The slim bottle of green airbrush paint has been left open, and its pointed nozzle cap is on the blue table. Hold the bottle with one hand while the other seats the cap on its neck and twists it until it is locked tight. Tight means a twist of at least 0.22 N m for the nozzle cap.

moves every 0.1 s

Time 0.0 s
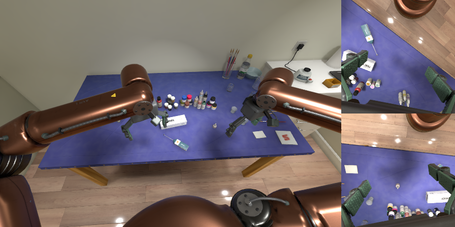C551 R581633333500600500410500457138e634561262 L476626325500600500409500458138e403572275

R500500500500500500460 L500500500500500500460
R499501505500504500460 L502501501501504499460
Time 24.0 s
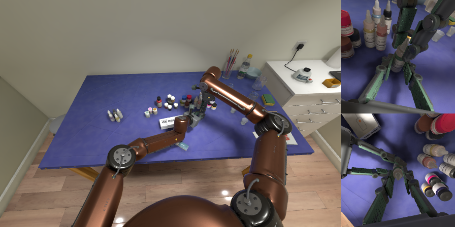C551 R553674398500600500501500600023e610624331 L552687397557550565575500434028e452631294

R500499499500503500500
R500499499500503500500
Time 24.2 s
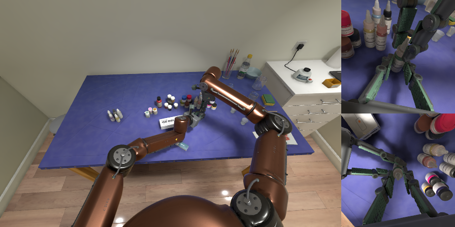C551 R553674398500600500502500600023e610624330 L552687397557550565575500434028e452631294

R500499500500500500500 L500499500500500500500
hold
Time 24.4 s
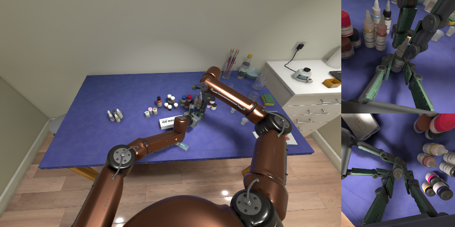C551 R553674398500600500503500600023e610624330 L552687397558550565575500434028e452631294

hold
hold
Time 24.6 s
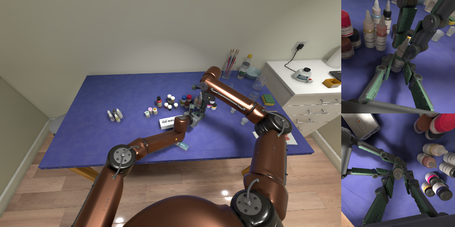C551 R553674398500600500502500600023e610624330 L552687397557550565575500434028e452631294

hold
R500499499500502500500
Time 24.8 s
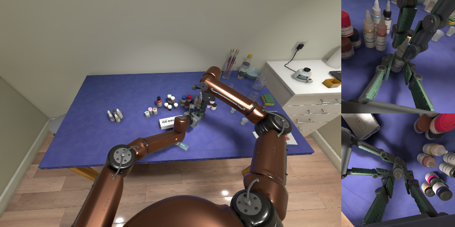C551 R553674398500600500502500600023e610624330 L552687397557550565575500434028e452631294

R500500499500504500500
hold
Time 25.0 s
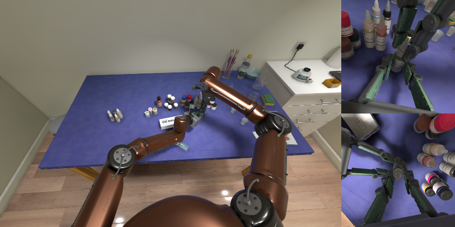C551 R553674398500600500503500600023e610624330 L552687397558550565575500433028e452631294

hold
R499499500500502500500
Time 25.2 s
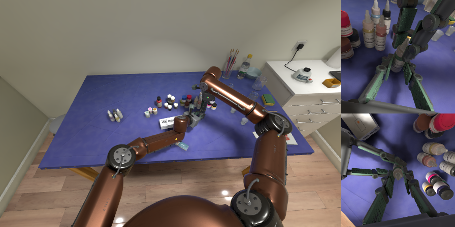C551 R553674398500600500504500600023e610624330 L552687397558550564574500433028e452630294

hold
hold
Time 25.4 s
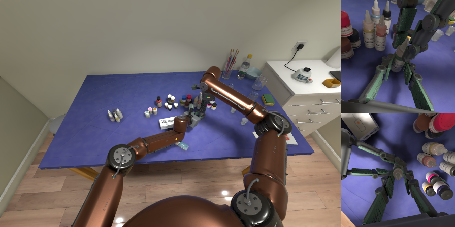C551 R553674398500600500504500600023e610624330 L552687397558550564574500433028e452630294

R500500499500502500516 L500500499
hold
